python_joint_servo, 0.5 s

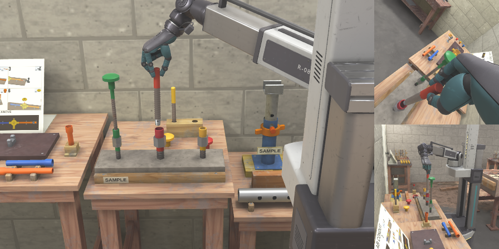R joints -43 101 184 31 -80 -56, 496 551 1122, 0 0 -100, -15 99 0, 13, tips 15 33 122, 24 60 122, 6 61 122, -8 28 65, -17 31 56. Torso joints 695. Base. Camera -830 449 1566, 90 1 -43, 0 -100 -2
arm.servo_j([-0.743, 1.765, 0.184, 0.536, -1.398, -0.974])
arm.gripper.move(0.013)
arm.move_thumb(0.015, 0.033, 0.122)
arm.move_index(0.024, 0.060, 0.122)
arm.move_middle(0.006, 0.061, 0.122)
arm.move_ring(-0.008, 0.028, 0.065)
arm.move_little(-0.017, 0.031, 0.056)
torso.move(0.695)
base.move(0.000, 0.000, 0.000)

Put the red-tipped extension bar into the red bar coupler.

arm.servo_j([-0.742, 1.748, 0.180, 0.538, -1.384, -0.984])
arm.gripper.move(0.000)
arm.move_thumb(0.017, 0.052, 0.114)
arm.move_index(0.022, 0.049, 0.119)
arm.move_middle(0.006, 0.052, 0.118)
arm.move_ring(-0.008, 0.028, 0.063)
arm.move_little(-0.016, 0.031, 0.058)
